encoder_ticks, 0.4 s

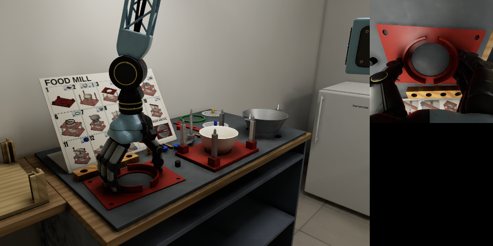R joints -16 59 4 107 -11 14 -40, 634 196 38, 1 1 -100, 37 93 1, 128, tips 0 -78 176, 30 67 178, 0 73 178, -30 68 178. Torso joints 687. Base. Camera 175 722 393, 47 -83 -29, -87 -50 0
1869,2715,2089,3267,1918,2209,1594,128,0,-78,176,30,67,178,0,73,178,-30,68,178,687,0,0,2048

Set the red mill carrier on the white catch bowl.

1863,2701,2085,3273,1918,2218,1598,113,0,-54,178,30,52,179,0,59,180,-30,53,179,687,0,0,2048
